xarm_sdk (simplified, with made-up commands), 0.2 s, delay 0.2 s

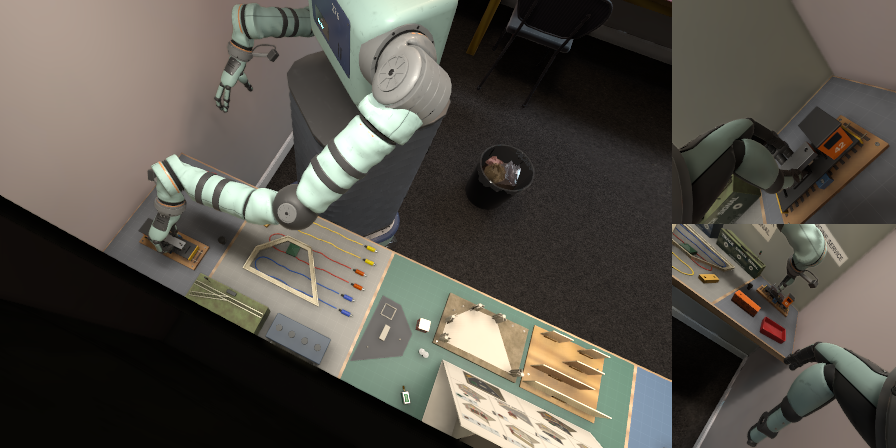R 283 -182 123, 0 0 -100, 90 43 0, 81, tips 13 -10 103, 18 89 104, 3 90 105. L 570 133 61, 0 0 -100, -76 -65 0, 15, tips 13 -24 104, 17 -51 105, 4 -52 105. Base. Camera 370 576 932, -21 -34 -92, -91 41 6
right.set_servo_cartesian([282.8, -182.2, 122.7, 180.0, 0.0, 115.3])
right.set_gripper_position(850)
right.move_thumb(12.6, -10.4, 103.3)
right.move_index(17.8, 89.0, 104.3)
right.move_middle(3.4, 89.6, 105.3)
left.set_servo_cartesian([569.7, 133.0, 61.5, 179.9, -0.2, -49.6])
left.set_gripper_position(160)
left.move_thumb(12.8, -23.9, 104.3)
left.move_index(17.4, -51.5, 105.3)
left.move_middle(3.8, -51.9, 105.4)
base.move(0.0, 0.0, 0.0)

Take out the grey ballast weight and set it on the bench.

right.set_servo_cartesian([282.9, -182.1, 122.7, 180.0, 0.0, 115.3])
left.set_servo_cartesian([569.4, 132.8, 67.2, 179.9, -0.1, -49.6])
left.set_gripper_position(5)
left.move_thumb(13.9, -39.8, 99.4)
left.move_index(16.9, -41.2, 101.6)
left.move_middle(3.2, -44.9, 102.4)
base.move(-0.1, 0.0, 0.0)
